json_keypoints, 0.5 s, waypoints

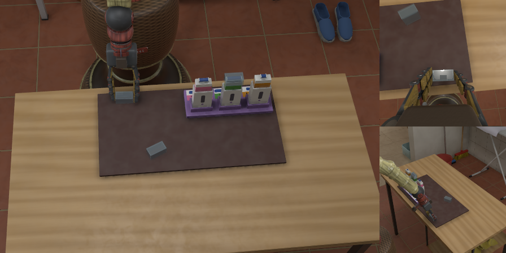R 497 -95 860, 35 -6 -93, -17 -99 0, 59. Camera 1551 -171 2442, -49 14 -86, 21 98 4
{"arm": {"points": [455.0, -87.9, 972.1, 503.7, -56.1, 860.0, 490.5, -134.0, 859.9]}}

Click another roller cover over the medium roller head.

{"arm": {"points": [455.0, -88.0, 977.7, 503.0, -62.0, 865.7, 491.8, -128.2, 865.7]}}
